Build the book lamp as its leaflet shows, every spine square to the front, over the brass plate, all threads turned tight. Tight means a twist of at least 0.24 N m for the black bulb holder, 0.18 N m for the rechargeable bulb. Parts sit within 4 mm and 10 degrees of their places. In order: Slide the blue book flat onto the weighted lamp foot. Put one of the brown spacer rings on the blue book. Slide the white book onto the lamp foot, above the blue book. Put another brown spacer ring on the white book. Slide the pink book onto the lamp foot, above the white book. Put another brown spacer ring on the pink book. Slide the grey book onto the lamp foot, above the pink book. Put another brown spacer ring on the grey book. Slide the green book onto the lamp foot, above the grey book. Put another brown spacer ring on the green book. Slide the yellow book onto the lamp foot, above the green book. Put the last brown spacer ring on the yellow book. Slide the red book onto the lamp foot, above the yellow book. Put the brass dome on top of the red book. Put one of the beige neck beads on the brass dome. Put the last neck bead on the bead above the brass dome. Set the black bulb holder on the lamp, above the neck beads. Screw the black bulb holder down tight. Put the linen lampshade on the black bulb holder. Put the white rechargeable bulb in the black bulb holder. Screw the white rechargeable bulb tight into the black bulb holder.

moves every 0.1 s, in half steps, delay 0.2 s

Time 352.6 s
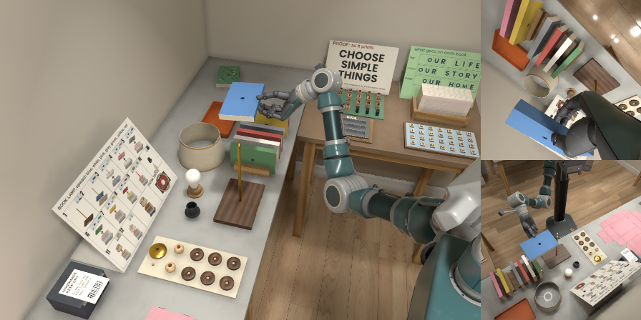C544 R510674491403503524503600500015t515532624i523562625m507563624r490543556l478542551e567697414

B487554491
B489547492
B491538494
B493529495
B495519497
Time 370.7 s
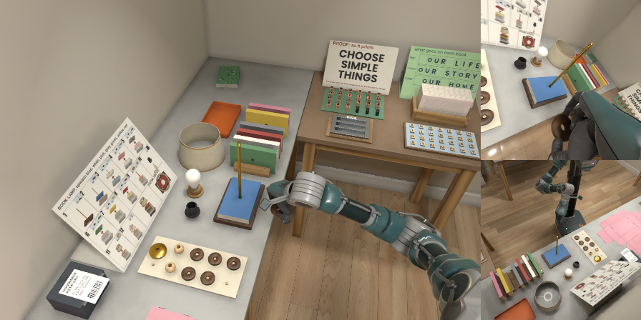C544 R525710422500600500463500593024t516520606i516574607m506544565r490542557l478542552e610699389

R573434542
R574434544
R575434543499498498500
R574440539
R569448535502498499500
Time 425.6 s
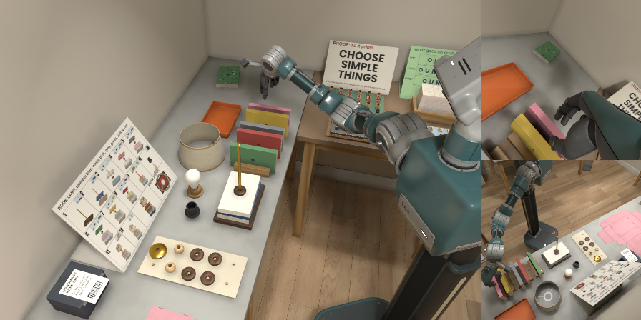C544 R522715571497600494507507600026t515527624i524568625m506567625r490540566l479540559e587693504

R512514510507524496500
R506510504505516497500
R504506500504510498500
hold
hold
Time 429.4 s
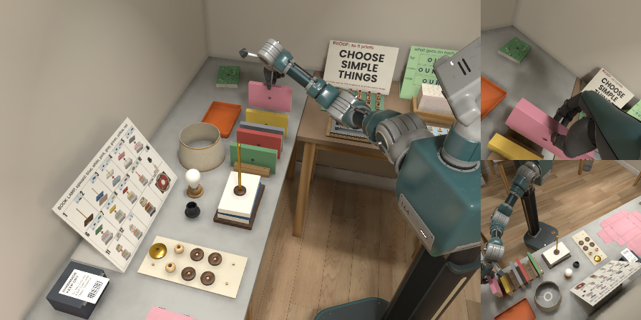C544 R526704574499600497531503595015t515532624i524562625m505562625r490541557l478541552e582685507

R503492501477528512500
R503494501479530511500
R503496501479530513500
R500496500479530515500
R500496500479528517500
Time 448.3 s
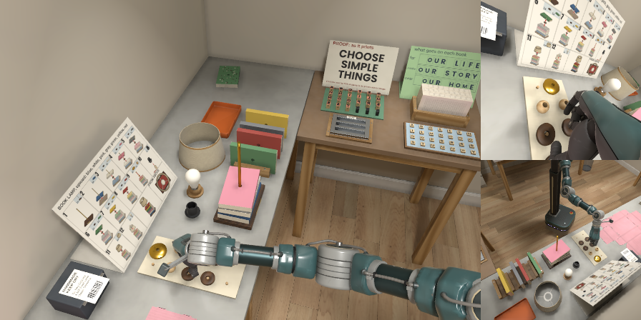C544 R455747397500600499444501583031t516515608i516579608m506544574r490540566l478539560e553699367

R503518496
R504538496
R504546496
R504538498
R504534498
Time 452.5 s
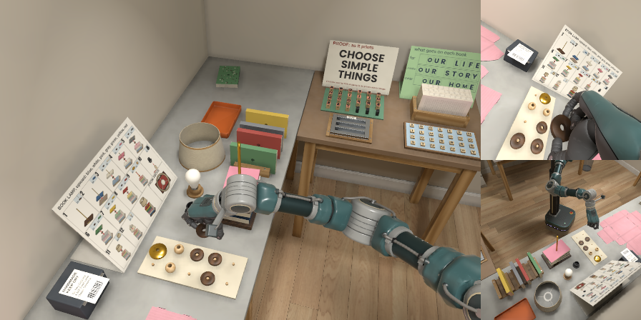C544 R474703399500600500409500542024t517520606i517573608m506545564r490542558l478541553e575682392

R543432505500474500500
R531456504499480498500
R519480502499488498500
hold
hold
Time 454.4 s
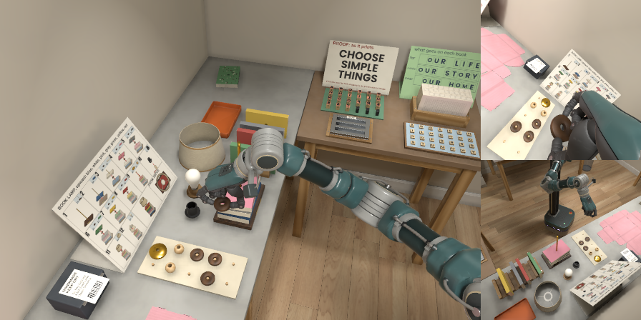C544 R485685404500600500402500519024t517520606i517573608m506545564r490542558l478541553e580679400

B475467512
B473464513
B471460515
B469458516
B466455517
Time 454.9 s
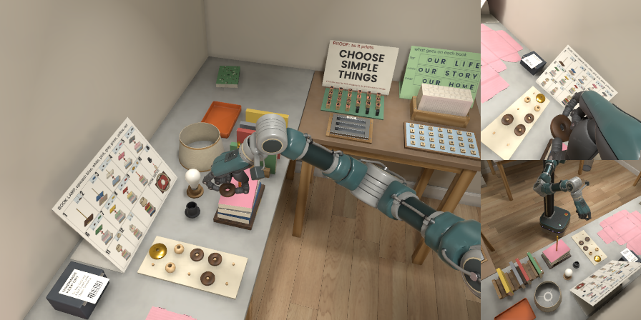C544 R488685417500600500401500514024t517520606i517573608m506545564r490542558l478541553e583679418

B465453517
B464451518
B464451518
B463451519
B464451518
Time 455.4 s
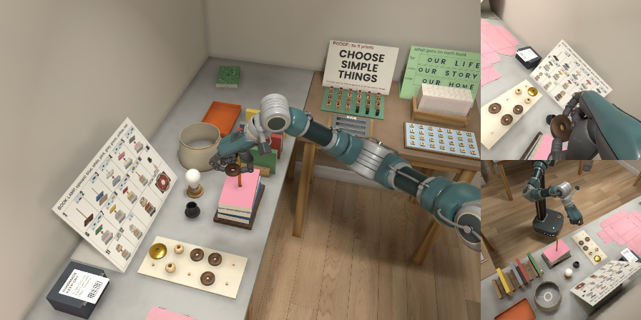C544 R491685436500600500400500508024t517520606i517573608m506545564r490542558l478541553e586679443

B464452518
B465453518
B466455517
B468457516
B470460515
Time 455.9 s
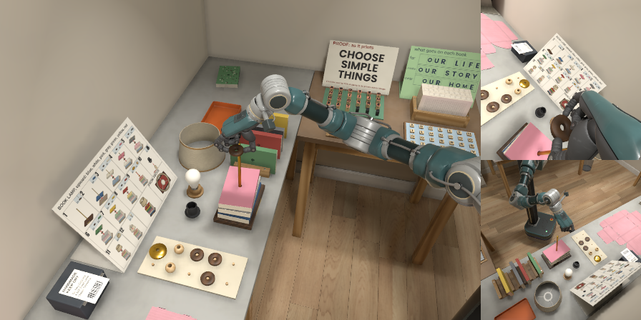C544 R493685455500600500400500502024t517520606i517573608m506545564r490542558l478541553e587679469

B473463514
B475466512
B478471511
B481475510
B485480508
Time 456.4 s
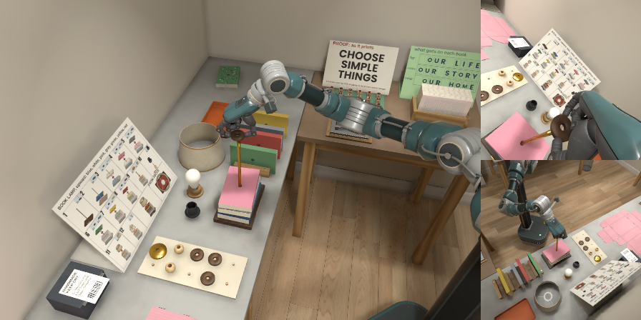C544 R493685471500600500400500497024t517520606i517573608m506545564r490542558l478541553e587679488

B488485506
B492490504
B496495502
hold
hold
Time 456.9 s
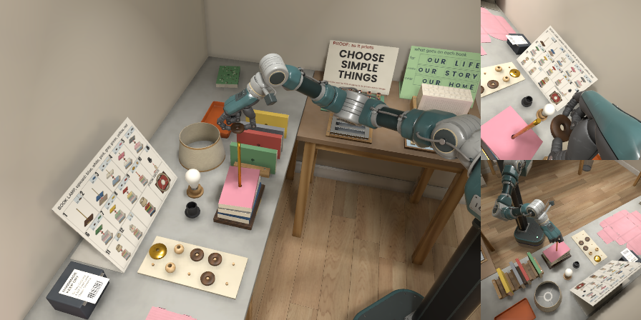C544 R494685477500600500400500494024t517520606i517573608m506545564r490542558l478541553e586679496

R506502481
R510504466
R510506457
R510508457
R506512468
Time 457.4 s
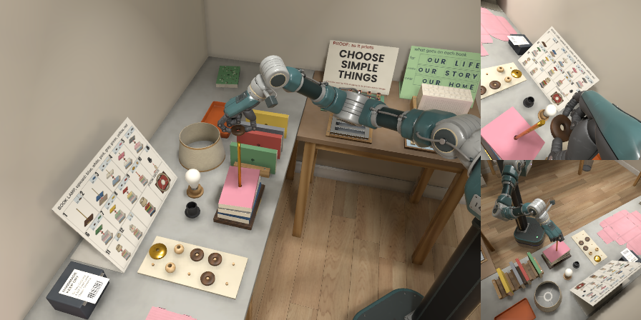C544 R494686473500600500400500494024t517520606i517573608m506545564r490542558l478541553e586679495

R503516483
R499512494
R500510500
R500506500
R502506499
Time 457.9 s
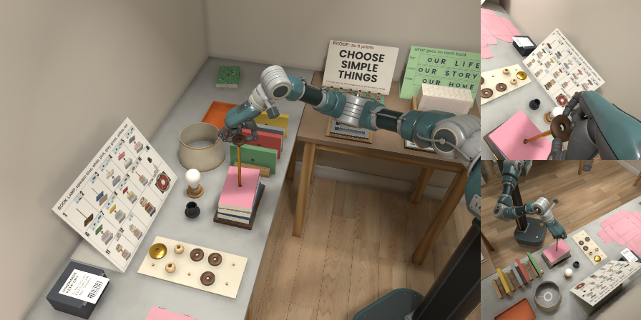C544 R494689467500600500400500494024t517520606i517573608m506545564r490542558l478541553e586681494

R504506498
R504506500
hold
hold
hold
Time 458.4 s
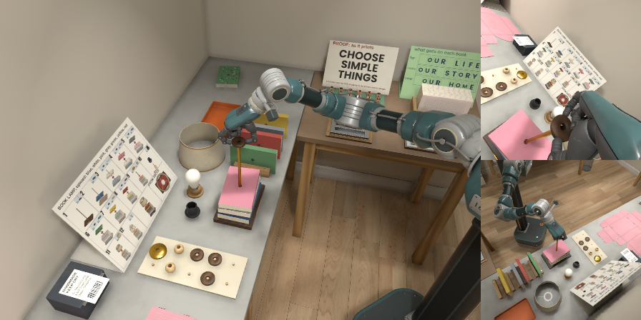C544 R494691467500600500400500494024t517520606i517573608m506545564r490542558l478541553e586682494

R504504498491498500500
R504510498482498500500
R503514501472500498500
R504514503465502497500
R504524503462500497500
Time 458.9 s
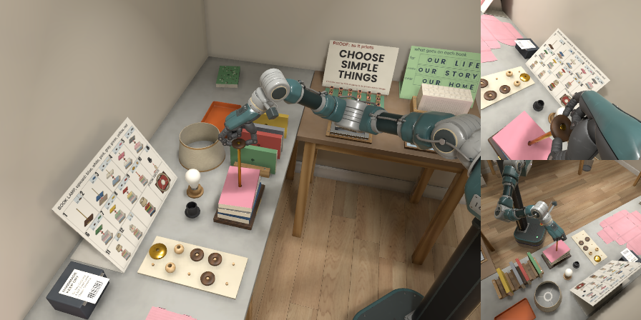C544 R494693467501599488400500494024t517520606i517573608m506545564r490542558l478541553e587687493

R503534501463500498500
R503550501468500498500
R503566501477500498500
R503588501488500499500
R502602499
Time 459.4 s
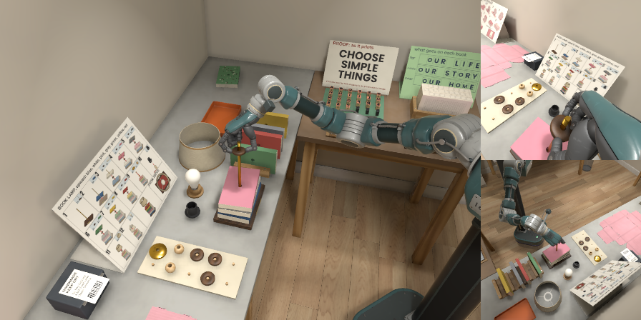C544 R494702466503592461400500494024t517520606i517573608m506545564r490542558l478541553e589696488

R502606499
R502600499
R502586499
R502568499
R502548499
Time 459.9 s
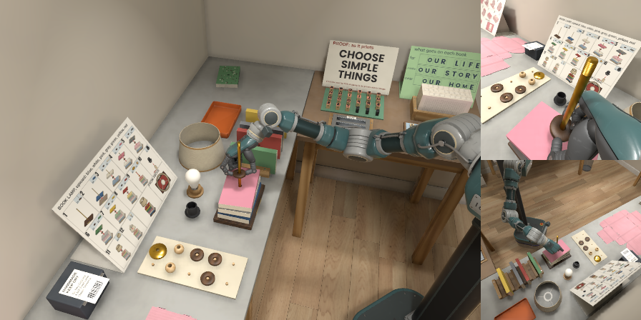C544 R494730466503591458400501494024t517520607i517573608m506545564r490542558l478541553e596709482

R503532501
R503516501
hold
hold
hold
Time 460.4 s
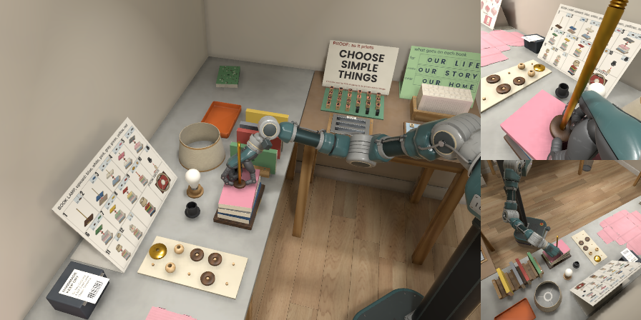C544 R494738466503591458400500494024t517520607i517573608m506545564r490542558l478541553e597711480

R502496499498500501500t500502500i500498500
R502494499t501500500i500499500
Rt500499500i500501500
Rt499498500i500502500
Rt499498500i500503500
Rt499497500i500503500
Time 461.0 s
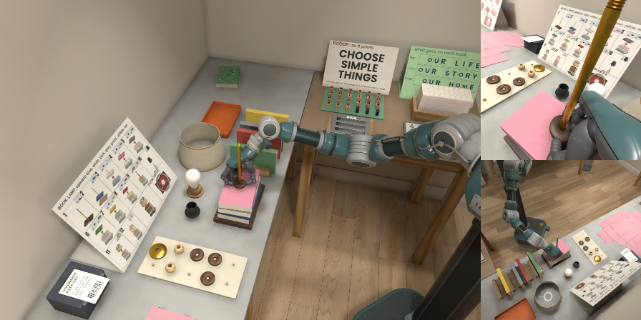C544 R494738466503591458400500494026t518519607i517574608m506545564r490542558l478541553e597711480

Rt499496502i499505502m500499504r500499502l500500502
Rm500500506r500497503l500500503
R503496501i499502501m500500506r500499506l500499503
R504484507t499500500m500500506l500500503
R503470519m500499504r500501503l500500502
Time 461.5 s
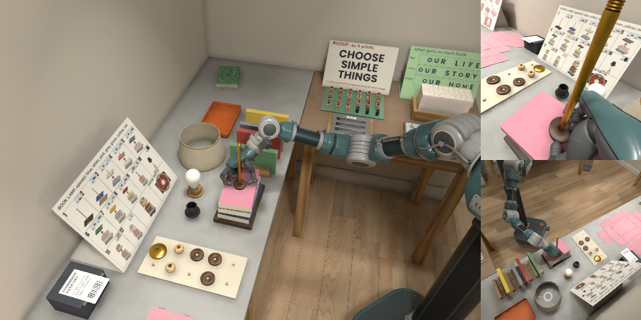C544 R494738466503590458400500494033t516514609i516580610m506544569r490540560l478541555e597711480

R500454540501502497500r500500502l500500502
R498446559503504492500m500500501r500500502
R500440572506510486500l501499502
R503440577509514482500
R508446579512516483500
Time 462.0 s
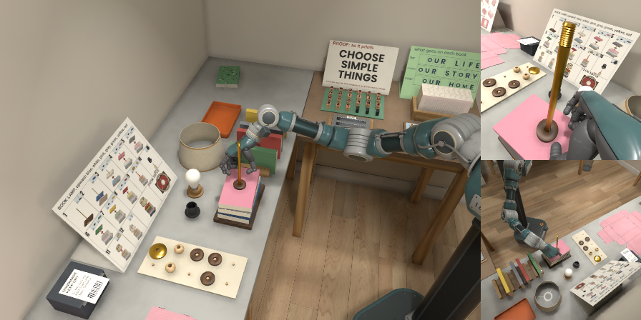C544 R494728476505591458400504496032t515514609i515580610m506544574r490540565l478540558e593703486

R511458575511516486500
R511472562510514488500
R510482546507510492500
R508490525504504496500
hold
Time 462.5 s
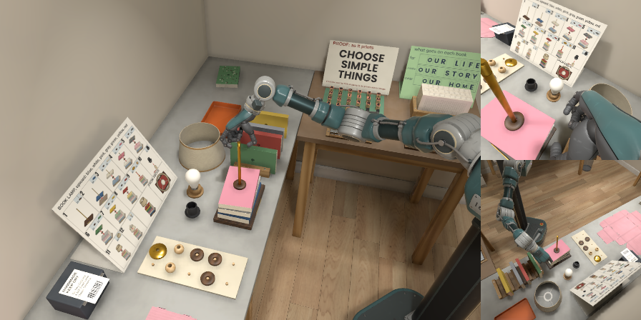C544 R495718494512593464402516509032t515514609i515580610m506544574r490540566l479539559e590692492

R504498498502500499500
hold
hold
hold
Rt501498504i500503505m500500505
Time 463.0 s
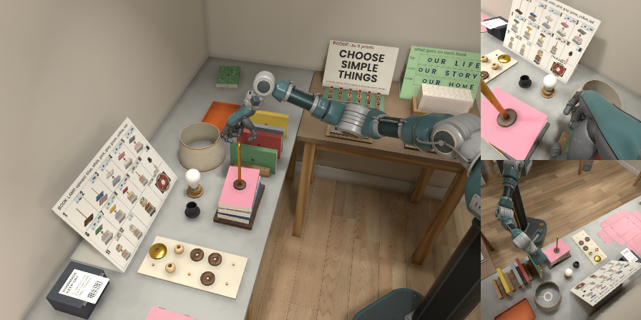C544 R496717497514593466402518512032t515514609i515580610m506544574r490540566l479539559e590690493

Rt502492511i502512512m499502521
Rt501483514i504520514m499523542
Rt497480510i504517509m500555543
Rt499484504i506510502m501552526
Rt500492499i505504499m501535506
Rt500496499m501516499
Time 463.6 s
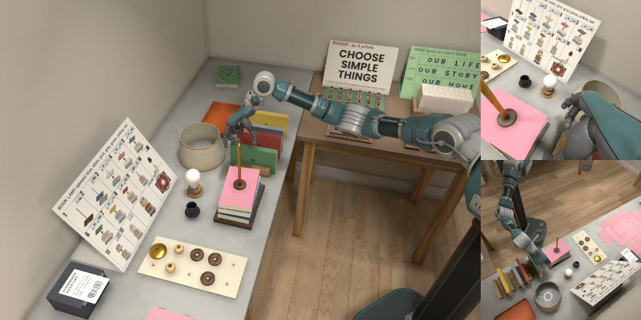C544 R496717497514593466402518511084t515494624i519603625m505582624r490540566l479539559e590690493

hold
Rm500503500
hold
hold
B503501498
B509503494
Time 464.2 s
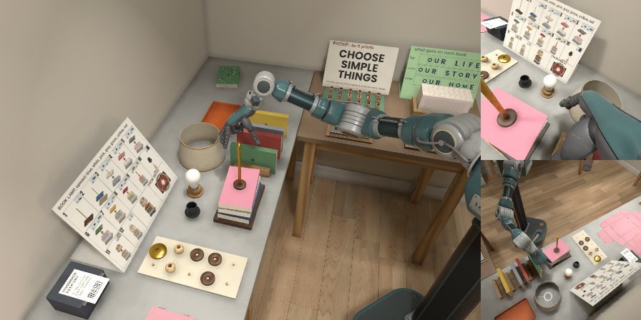C544 R496717497513593466402518511096t515487623i523602626m506606625r490540566l479539559e590690493

B517505488
B525508484
B531510480
B537512476
R501500497 B542513471
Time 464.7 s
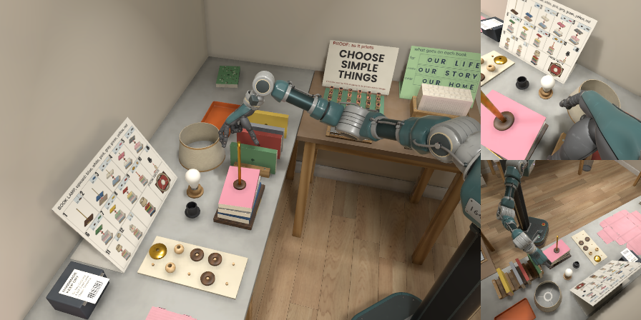C544 R494717498512593466403518516096t515487623i523602626m506606625r490540566l479539559e587690489

B548514468
B552516465
B556517463
B559518461
B561518460
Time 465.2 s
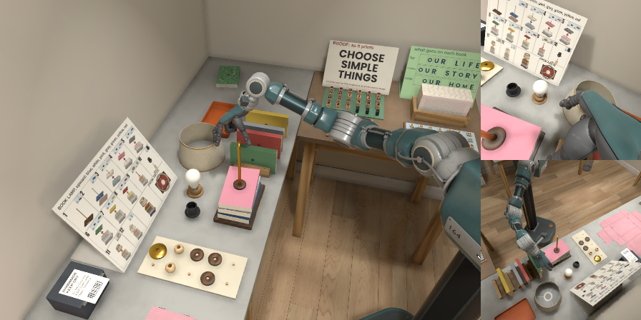C544 R487717499508593464406518527096t515487623i523602626m506606625r490540566l479539559e579690479

B562518459
B562518458
B562518458
B561518459
B559517461
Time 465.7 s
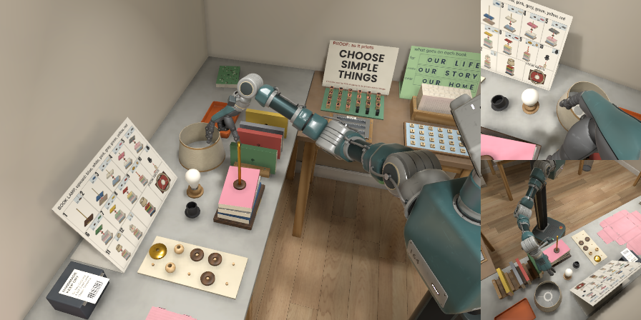C544 R479717502502593464411518541096t515487623i523602626m506606625r490540566l479539559e567690468

B556517463
B552516465
B548515468
B542513471
B537511475
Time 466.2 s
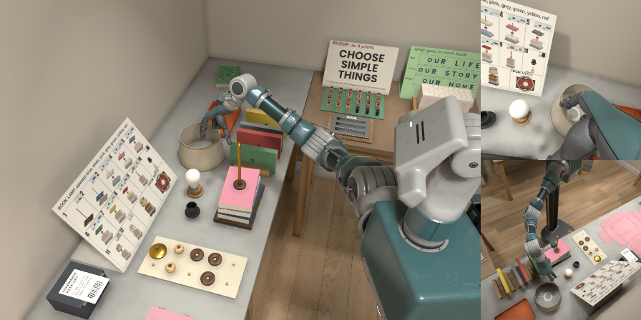C544 R473717505498593464417518552096t515487623i523602626m506606625r490540566l479539559e556690460

B531509479
B524508484
B517506489
B510504493
hold
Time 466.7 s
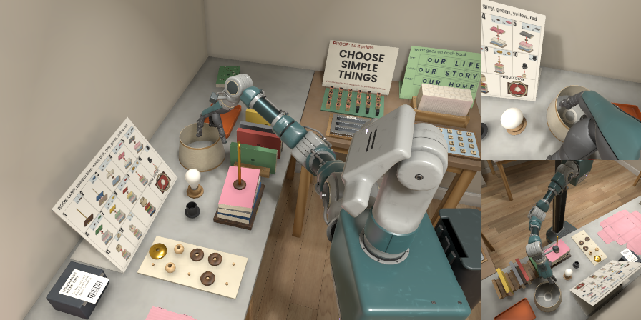C544 R469717507495593464421518558096t515487623i523602626m506606625r490540566l479539559e549690456

hold
hold
hold
hold
R516492514502506495500t500504501i500499500m500496500
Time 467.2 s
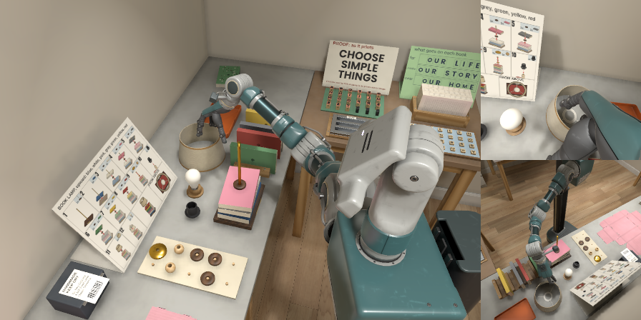C544 R470717507495593464421518559096t515487623i523602626m506606625r490540566l479539559e549690456

R535484534504512491500t500509502i500493500m500491500
R557480554506520486500t500512501i500492499m500488500
R570480563509524482500t500513500i500494499m500488500
R575480565511528481500t500510500i500492499m500488500
R575486561512530480500t500511500i500489500m500488500
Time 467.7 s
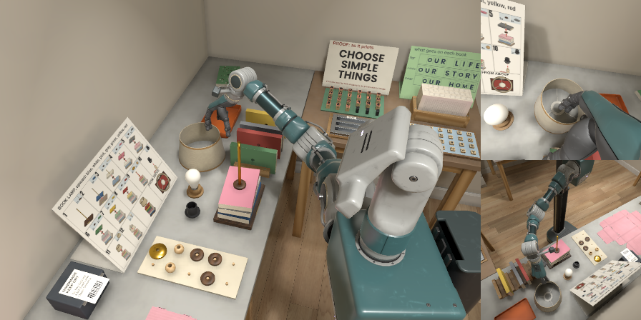C544 R478714516499594467429522567080t515499625i523593626m506595625r490540566l479539559e550687458

R572490553513532482500t500512500i500489500m500488500
R569492548514532484500t500511500i500488500m500488500
R565498541514532484500t500510500i500488500m500488500
R561502536514532484500t500509500i500489500m500493500
R555504528513532487500t500509500i500495500m500495500
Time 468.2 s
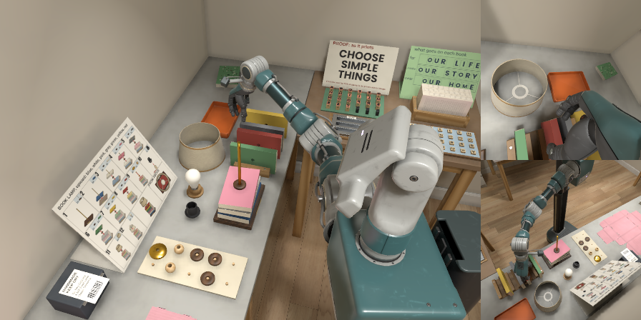C544 R498712533507597478457523587041t515518625i523574626m506573625r490540566l479539559e556681460

R550504524513534487500t500503500i500497500m500497500
R545508518513534487500m500499500
R539508516514534488500t501506499i500495499m500496499r500500499l500500499
R533510512515534490500t500502500i500499500m500499500r499500500l500499500
R527512509514534488500e503494501
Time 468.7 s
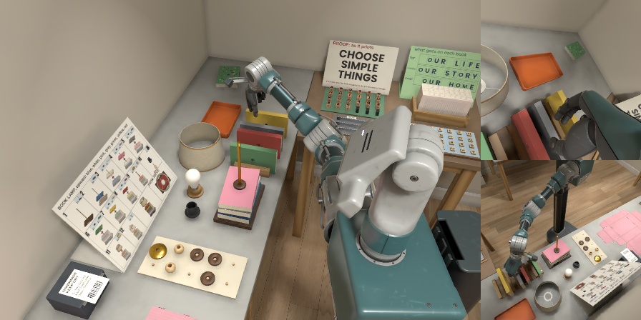C544 R510714540513598485485517597029t515524625i523568626m506568625r490540566l479539559e558682459

R521514505512534489500r500500501l500500501e497490504
R515514504513532491500e493490504
R511514499512530492500
R507512496508524494500
R503508496505518497500
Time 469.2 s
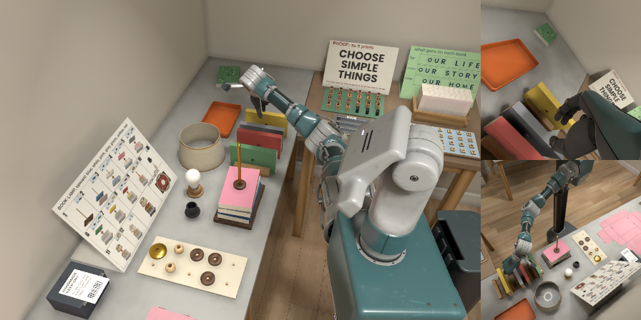C544 R516718543519598493518503598026t515526625i523567626m506567625r490540566l478539560e558681460

R503506496504512498500
hold
hold
hold
hold
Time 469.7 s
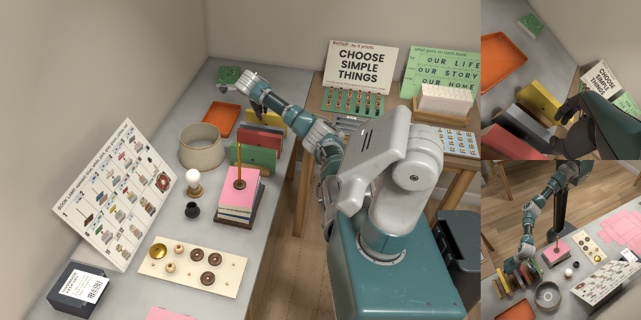C544 R516719543520598494528500596026t515526625i523567626m506567625r490540566l478539560e557681460

hold
hold
R502498495
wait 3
R503516496
R503534496
R504544496
